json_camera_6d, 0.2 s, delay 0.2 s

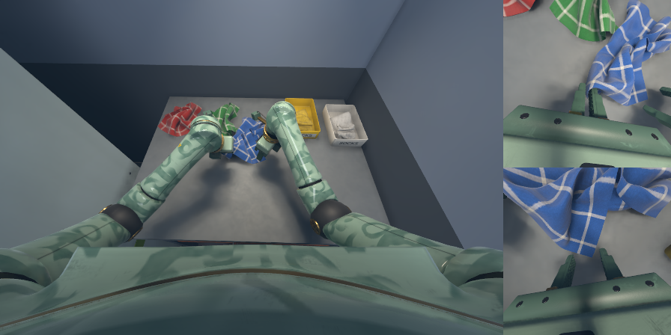R 46 -57 652, -18 39 90, 57 -71 41, 46. L -113 -65 631, 1 9 100, 100 2 -1, 9. Base. Head 0 60. Camera 1384, 0 -50 -87
{"right": {"position": [0.046, -0.057, 0.652], "rotation": [-0.803, -0.589, 0.096, 0.570, -0.709, 0.415], "gripper": 0.046}, "left": {"position": [-0.113, -0.065, 0.631], "rotation": [0.023, -0.996, 0.089, 1.000, 0.022, -0.011], "gripper": 0.009}, "base": [0.000, 0.000, 0.000], "head": [-0.001, 1.049]}

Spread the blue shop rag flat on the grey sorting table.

{"right": {"position": [0.032, -0.052, 0.665], "rotation": [-0.899, -0.429, -0.085, 0.343, -0.812, 0.472], "gripper": 0.046}, "left": {"position": [-0.113, -0.064, 0.631], "rotation": [0.023, -0.996, 0.089, 1.000, 0.022, -0.011], "gripper": 0.005}, "base": [0.000, 0.000, 0.000], "head": [-0.001, 1.049]}
